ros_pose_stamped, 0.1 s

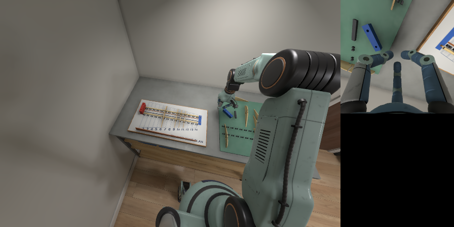R 566 -26 103, -1 -5 -100, 7 100 -5, 20, tips 0 -18 146, 15 9 146, -16 9 147. Base. Camera 37 224 737, 53 11 -84, 20 -98 0
pose: {position: {x: 0.5659, y: -0.0257, z: 0.1032}, orientation: {x: -0.037, y: -0.999, z: 0.026, w: 0.005}}
gripper: {position: 0.0196}
thumb: {thumb_x: 0.0000, thumb_y: -0.0178, thumb_z: 0.1462}
index: {index_x: 0.0151, index_y: 0.0088, index_z: 0.1463}
middle: {middle_x: -0.0156, middle_y: 0.0093, middle_z: 0.1466}
base: {forward: 0.0000, left: 0.0000, turn_left: 0.000}

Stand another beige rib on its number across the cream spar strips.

pose: {position: {x: 0.5800, y: -0.0882, z: 0.1035}, orientation: {x: -0.042, y: -0.999, z: 0.028, w: 0.004}}
gripper: {position: 0.0194}
thumb: {thumb_x: 0.0000, thumb_y: -0.0179, thumb_z: 0.1462}
index: {index_x: 0.0148, index_y: 0.0088, index_z: 0.1463}
middle: {middle_x: -0.0154, middle_y: 0.0093, middle_z: 0.1459}
base: {forward: -0.0001, left: 0.0000, turn_left: 0.000}
